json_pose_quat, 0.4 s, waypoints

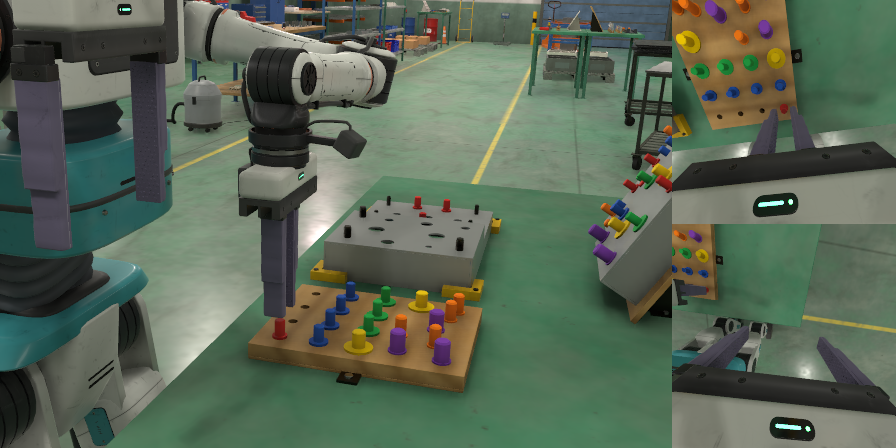R 289 -309 244, 0 0 -100, 0 -100 0, 128. L 338 -38 66, 0 0 -100, 0 -100 0, 23. Base. Camera 618 -824 413, -25 92 -29, 96 27 3
{"right": {"position": [0.289, -0.309, 0.244], "rotation": [0.000, -1.000, 0.000, 0.000], "gripper": 0.128}, "left": {"position": [0.338, -0.038, 0.066], "rotation": [0.001, -1.000, 0.002, -0.002], "gripper": 0.023}, "base": [0.000, 0.000, 0.000]}

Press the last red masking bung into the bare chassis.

{"left": {"position": [0.337, -0.038, 0.040], "rotation": [0.000, -1.000, -0.002, -0.002], "gripper": 0.000}, "base": [0.000, 0.000, -0.001]}
